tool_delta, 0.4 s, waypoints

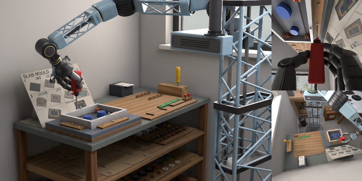R -318 474 2185, 41 75 53, -79 -1 62, 36, tips 0 -30 175, 30 28 178, 0 29 178, -30 28 178. Base. Camera 1543, 0 23 97, 100 1 0

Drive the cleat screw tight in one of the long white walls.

R504499505500500500485t500527489i500484495m500483495r500484495 B500500500
